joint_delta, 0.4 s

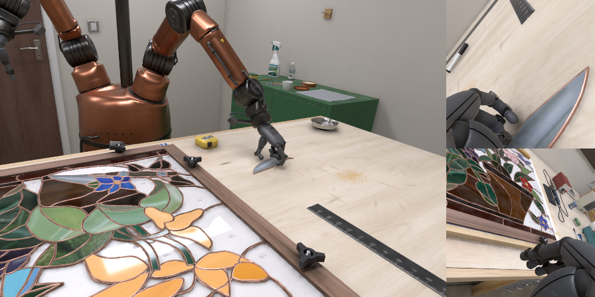R joints -24 26 -4 103 -56 32 58, 534 -58 184, 0 0 -100, 100 0 0, 81, tips 13 -10 103, 18 89 104, 3 90 105, -11 90 102. L joints 22 45 -51 94 -76 -13 97, 351 653 -24, 0 0 -100, -46 -89 0, 29, tips 13 -11 91, 13 -68 92, 6 -36 62, -9 -34 56. Torso joints 151. Camera 1188 677 351, -91 -18 -38, -22 97 6

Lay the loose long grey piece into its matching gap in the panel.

R500501500499500501500500 L501515495498533491477501t499500500i500499500m500500500r500500500
